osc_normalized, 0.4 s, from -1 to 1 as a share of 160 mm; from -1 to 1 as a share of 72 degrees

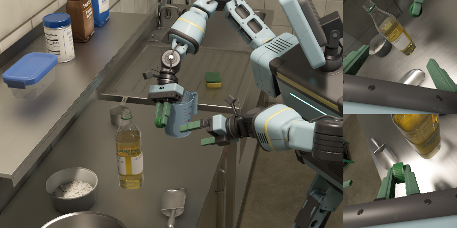R 490 -310 190, 51 53 -68, 44 -84 -32, 17. L 467 -139 218, 55 -73 -41, -70 -14 -70, 110. Camera 1235 1102 1125, -42 -76 -49, -87 50 -3

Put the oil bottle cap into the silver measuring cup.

[-0.138, -0.690, -0.102, -0.131, 0.083, -0.207, 0.77, -0.044, 0.056, 0.036, 0.000, 0.000, 0.000, -1.00]
